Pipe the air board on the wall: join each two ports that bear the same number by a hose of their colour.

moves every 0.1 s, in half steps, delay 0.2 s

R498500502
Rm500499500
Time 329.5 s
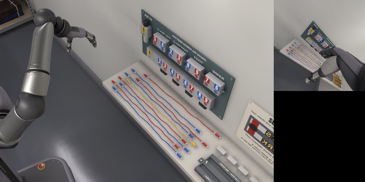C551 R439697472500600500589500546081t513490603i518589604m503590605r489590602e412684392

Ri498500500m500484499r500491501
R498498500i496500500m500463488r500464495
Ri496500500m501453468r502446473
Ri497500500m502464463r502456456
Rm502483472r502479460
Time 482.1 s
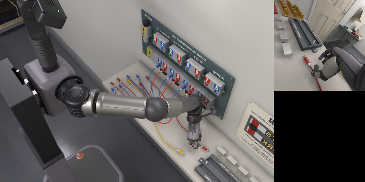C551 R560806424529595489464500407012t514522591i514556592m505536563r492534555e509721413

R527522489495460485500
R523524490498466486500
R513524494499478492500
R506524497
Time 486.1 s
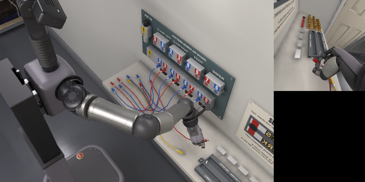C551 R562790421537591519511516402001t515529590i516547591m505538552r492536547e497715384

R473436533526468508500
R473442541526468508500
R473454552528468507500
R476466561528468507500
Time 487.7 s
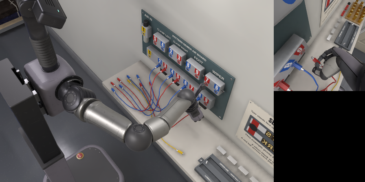C551 R556778451501572569551559437001t516529590i515547591m505538552r492536547e494715380

R517498515500494500500
R529498525500492498500
R533498529499492496500
R528496523493494493500
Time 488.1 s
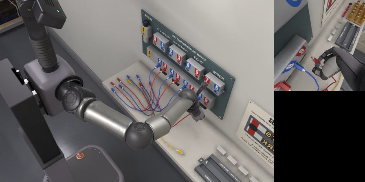C551 R558778452500572569553559439001t516529590i515547591m505538552r492536546e496713383

R519496517486496488500
R510496510476498480500
R506494509469500475500
R504494510466502469500t502510495i502490494r500500501
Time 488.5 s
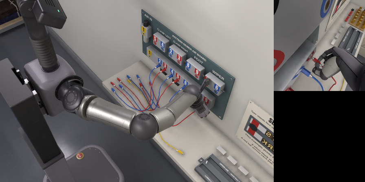C551 R562778455501576565557553437001t515529590i515547591m505538552r492536546e499711388

R506494509466502469500t502513493i502488492
R504494510473500472500t503515492i503486491e511490527
R504492510478500479500t503517490i502484488
R504492510487500486500t504518489i503482486
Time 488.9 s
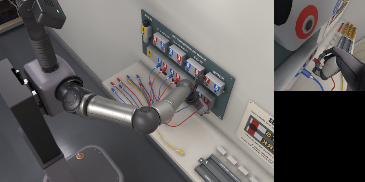C551 R563778455514586550563531429001t515529589i517547591m505538552r492536547e501707392

Rt505519488i504481485
hold
hold
R506494509509500503500t505522485i505479482
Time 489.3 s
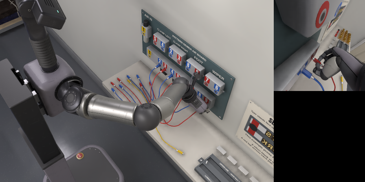C551 R564778455521588543565521427001t514529589i515547591m505538552r492536547e502706395

R506492513517500505500t506524482i507477479
R509490515528502511500t506527479i507474476
R511488514535502516500
R511486514538502522500
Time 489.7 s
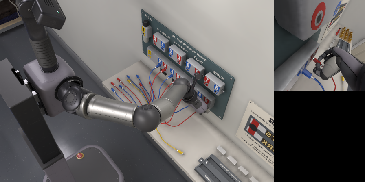C551 R564778455519586547564526428000t514530589i515548592m505538552r492536547e501707394

R511486514539500524500t507526480i508473474
R511484514534500520500
R511484514529500515500t507525479
R511484516513500504500
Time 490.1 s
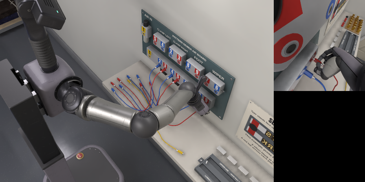C551 R564777456509576564558548434000t513532590i515549593m505538552r492536547e500709390

R509484519499500492500
R508486521484500480500
R508486523475500472500
R508486525470500469500
